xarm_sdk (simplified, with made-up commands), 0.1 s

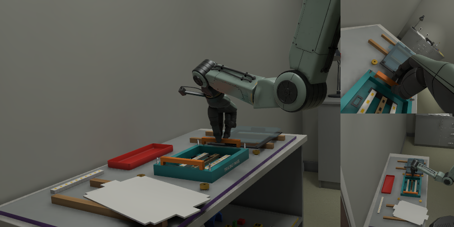R 397 -437 82, -1 0 -100, -35 -94 0, 8, tips 19 40 149, 31 67 150, 8 67 150, -14 52 67. Base. Camera 270 879 370, 22 -96 -15, -97 -22 -6
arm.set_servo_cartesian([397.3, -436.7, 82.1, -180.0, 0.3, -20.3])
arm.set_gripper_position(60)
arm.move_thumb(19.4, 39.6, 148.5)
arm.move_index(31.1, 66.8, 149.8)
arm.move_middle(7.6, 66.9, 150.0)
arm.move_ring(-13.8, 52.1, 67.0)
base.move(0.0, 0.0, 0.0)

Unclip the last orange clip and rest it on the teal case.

arm.set_servo_cartesian([397.3, -436.4, 78.3, -180.3, 0.2, -20.3])
arm.set_gripper_position(0)
arm.move_thumb(22.4, 63.8, 139.7)
arm.move_index(28.5, 54.7, 144.9)
arm.move_middle(6.9, 53.7, 143.6)
arm.move_ring(-13.8, 52.1, 66.9)
base.move(0.1, 0.0, 0.0)
